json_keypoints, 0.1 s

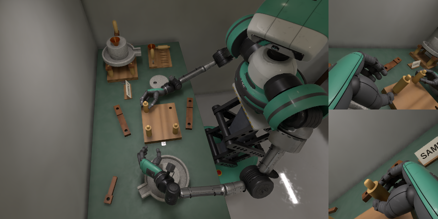R 539 -154 74, 52 83 -21, 85 -52 6, 27, tips 17 26 125, 22 68 126, 4 67 125, -13 64 121, -28 63 109. L 546 147 155, -24 -86 -44, -95 29 -5, 36, tips 15 -21 125, 21 -72 125, 4 -72 125, -12 -73 122, -28 -75 110. Base. Camera 548 490 976, -10 -55 -83, -98 17 0
{"right": {"points": [476.8, -253.1, 98.9, 519.5, -141.7, 72.2, 559.2, -166.0, 74.8], "thumb": [16.8, 25.5, 124.5], "index": [21.5, 67.7, 126.1], "middle": [3.9, 66.8, 125.3], "ring": [-12.5, 63.8, 121.2], "little": [-27.7, 62.7, 109.3]}, "left": {"points": [575.7, 251.0, 208.4, 519.8, 155.6, 154.1, 573.2, 139.1, 156.8], "thumb": [14.9, -21.2, 124.7], "index": [20.8, -72.4, 125.4], "middle": [3.9, -71.9, 124.8], "ring": [-12.4, -72.6, 121.6], "little": [-27.9, -75.0, 109.5]}, "base": [0.0, 0.0, 0.000]}

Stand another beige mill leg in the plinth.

{"right": {"points": [476.4, -252.5, 97.7, 518.0, -140.5, 70.7, 559.5, -165.9, 73.3], "thumb": [15.8, 24.5, 123.5], "index": [21.5, 69.7, 125.1], "middle": [4.0, 68.1, 125.2], "ring": [-12.5, 66.8, 121.2], "little": [-27.7, 65.7, 109.3]}, "left": {"points": [576.0, 251.1, 208.5, 520.1, 155.7, 154.2, 573.4, 139.3, 156.9], "thumb": [14.7, -21.3, 124.7], "index": [20.8, -72.3, 125.4], "middle": [3.9, -71.8, 124.8], "ring": [-12.4, -72.7, 121.6], "little": [-27.9, -75.5, 109.5]}}
